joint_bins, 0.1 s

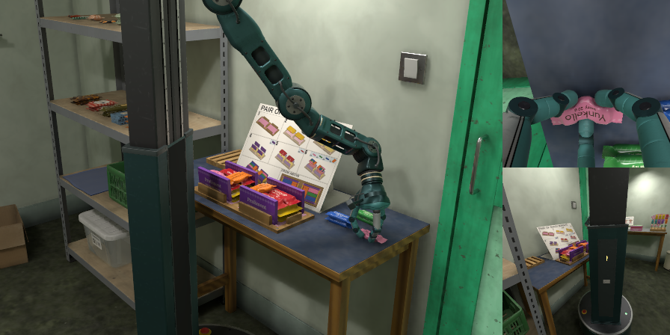R joints -24 28 35 -44 -68 -75, 488 104 15, 0 0 -100, -46 89 0, 25, tips 0 -20 152, 18 10 153, -19 11 153. Torso joints 824. Base. Camera 614 -1329 730, -30 89 -34, 95 32 1

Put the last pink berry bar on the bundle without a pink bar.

128 128 129 128 128 128 34 128 128 128 128 128 128 128 128 128 128 128 128 128
